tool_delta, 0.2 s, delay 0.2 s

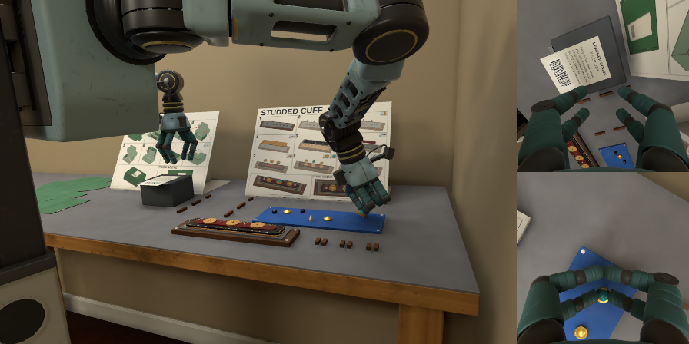R 244 264 755, 34 94 5, 11 1 -99, 0, tips 19 -6 109, 19 7 108, -19 13 109, -19 -13 110. L -250 152 1034, 0 100 0, 69 0 73, 40, tips 19 28 131, 19 -28 131, -19 -28 131, -19 28 131. Base. Camera 293, -1 20 98, 100 6 0

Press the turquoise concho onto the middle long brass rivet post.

R451498457495499511500t500500499i500499499m500496498r500504498 L500500500500500500501t500500500i500500500m500500500r500500500 B500500500
